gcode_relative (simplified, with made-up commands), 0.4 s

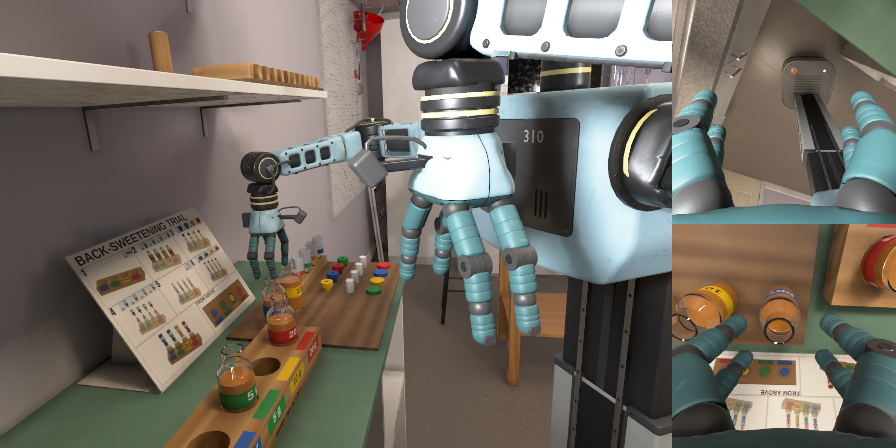R 435 -414 163, 0 1 -100, 44 90 0, 62, tips 19 -39 131, 19 39 131, -19 39 131, -19 -39 131. L 331 200 331, 0 0 -100, 0 -100 0, 112, tips 19 66 131, 19 -66 131, -19 -66 131, -19 66 131. Base. Camera 517 514 485, -24 -94 -25, -96 26 -6

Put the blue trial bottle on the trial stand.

T1 G91 G1 X0.0 Y-0.9 Z-0.3 A0.0 B0.0 C0.0 S62.2
